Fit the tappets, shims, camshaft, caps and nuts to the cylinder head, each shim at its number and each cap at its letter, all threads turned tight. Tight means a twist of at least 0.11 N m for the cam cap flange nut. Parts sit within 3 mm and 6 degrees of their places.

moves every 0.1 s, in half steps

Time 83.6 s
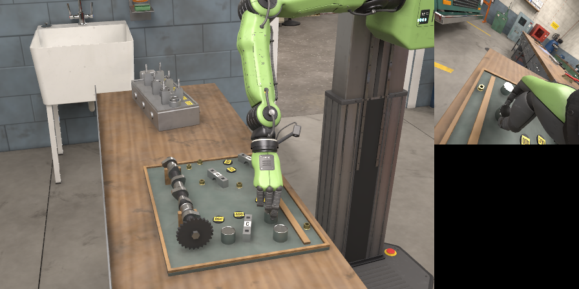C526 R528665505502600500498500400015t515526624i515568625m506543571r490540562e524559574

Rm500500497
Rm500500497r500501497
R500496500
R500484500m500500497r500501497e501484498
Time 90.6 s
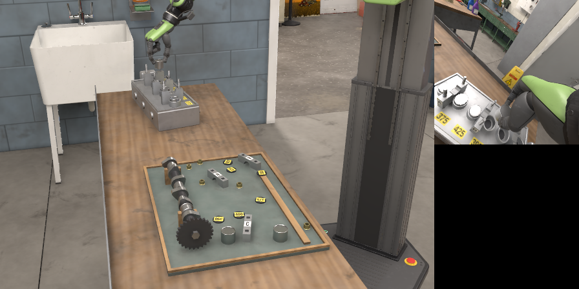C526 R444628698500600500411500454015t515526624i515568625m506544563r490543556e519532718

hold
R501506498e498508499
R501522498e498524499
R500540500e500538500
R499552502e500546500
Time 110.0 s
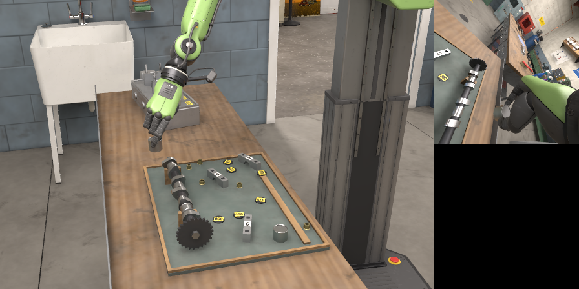C526 R457626530465593507481500402016t515525624i515567625m507544563r490542556e508527586

R499498504 B464502427
R500498503 B462503423
B461503418
B461503418
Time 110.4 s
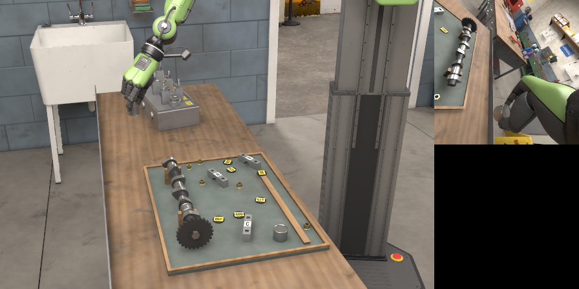C526 R438626581467593514462500408016t515525624i515567625m507544563r490542556e499528631

B461503420
B461503420
B462503424
B464503428
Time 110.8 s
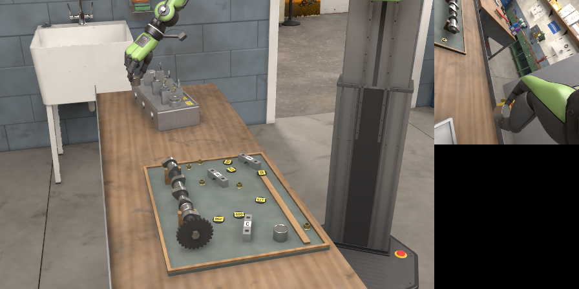C526 R431626644471593521441500419016t515525624i515567625m507544563r490542556e502528678

B467502433
B471502440
B475502447
B479502455
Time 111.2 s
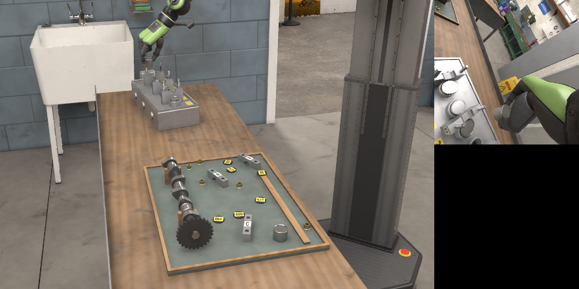C526 R436626698476593526426500433016t515525624i515567625m507544563r490542556e512528714

R500500494 B483501466
B487501476
R498500493 B492501485
R499500492
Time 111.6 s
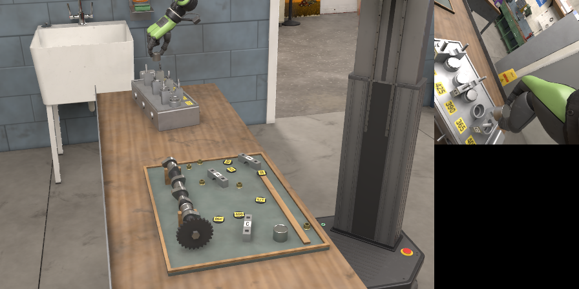C526 R441626714477593527422500437016t515525624i515567625m507544563r490542556e518528728

hold
hold
hold
hold
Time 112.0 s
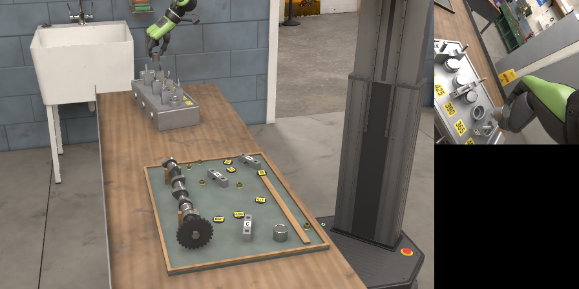C526 R440626713477593528422500437016t515525624i515567625m507544563r490542556e518527728

hold
hold
Rt500517496i503484496m500501499r500501499
hold
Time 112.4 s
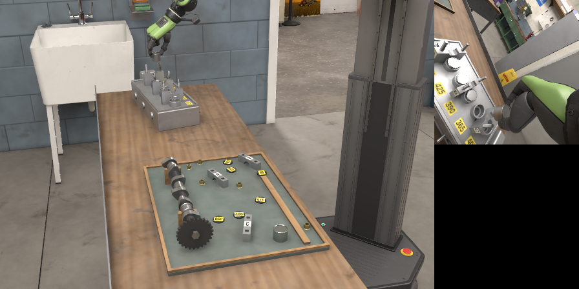C526 R440626713477593528422500437016t514525624i515567625m507545563r490543556e518527728

hold
hold
R499496492
R496492480500498500500
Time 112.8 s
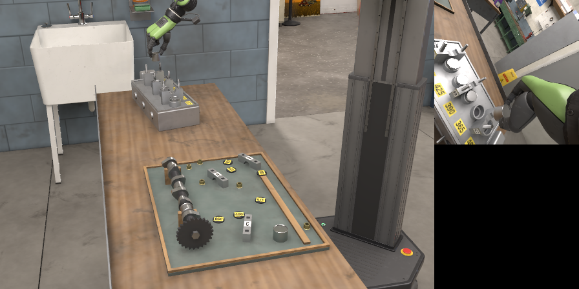C526 R440626713477593528422500437016t513526624i516567626m507545562r490543556e518527728

R495490475500496500500
R497494485
R500496494t503517495
hold
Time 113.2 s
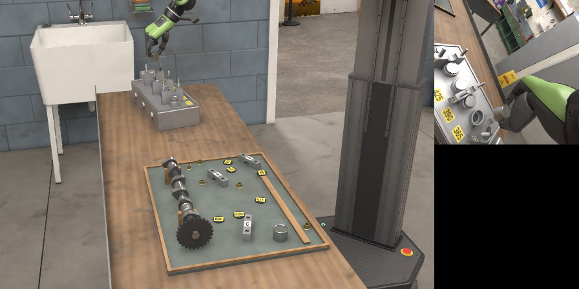C526 R439624709477593527423500436016t514526624i516567626m507545562r490543556e517526726

hold
hold
R501500498
R501508498e502510501
R500524500e502526501
